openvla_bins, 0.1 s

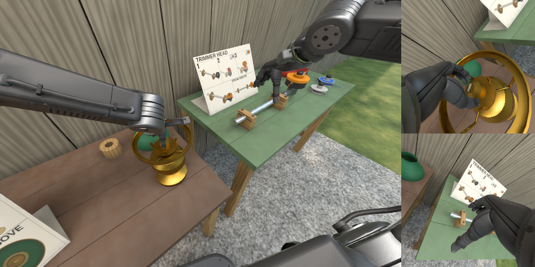R 197 -128 450, 0 71 70, -28 -67 68, 81, tips 13 -10 103, 18 89 104, 3 90 105, -11 90 102, -24 88 86. L -126 19 490, 1 71 70, 33 66 -68, 45, tips 12 -11 104, 20 -68 105, 5 -68 105, -8 -33 55, -18 -33 50. Base. Camera 1286, 0 -71 -70

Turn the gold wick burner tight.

128 128 128 128 128 128 255 128 128 128 128 128 128 128 128 128 128 128 128 128 128 128 129 128 128 128 100 100 142 128 128 128 128 128 128 128 128 128 128 128 128 128 128 128 128 128 128
